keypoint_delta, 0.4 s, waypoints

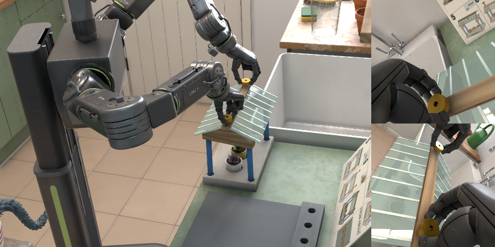R 43 807 1295, -1 100 -1, 61 1 80, 20, tips 12 24 104, 20 56 105, 5 57 105, -8 34 53, -18 33 48. L 112 807 1495, -1 100 1, -100 -1 8, 20, tips 14 -24 104, 20 -57 105, 5 -56 105, -8 -34 53, -17 -33 48. Base. Camera 1043, -5 53 84, 100 8 0

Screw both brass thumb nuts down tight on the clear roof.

R499501502502500535504499467t502510498i499494498m500495499r500500498l500500497 L500500502530500519473500481t499491498i499507499m500506498r499500497l500500497
